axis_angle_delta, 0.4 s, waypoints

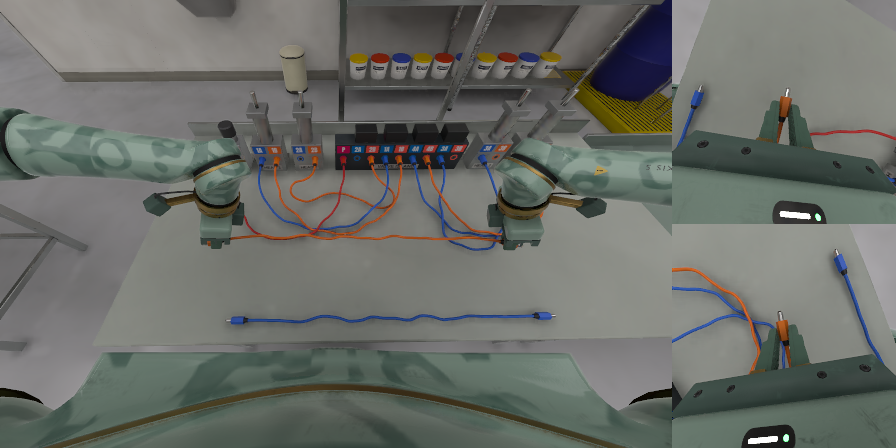R 367 -372 92, -9 -39 -91, -98 22 1, 14. L 369 258 94, -9 40 -91, 97 23 0, 14. Base. Head 0 58. Camera 141 0 521, 53 0 -85, 0 -100 0

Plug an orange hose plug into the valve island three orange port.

right position: 0.1 0.0 1.0; rotation: -0.44 0.80 -0.41 0.2; gripper: 0.0
left position: 0.0 0.1 0.8; rotation: 0.70 0.68 0.22 0.3; gripper: 0.0
base: 0.0 0.0 0.0
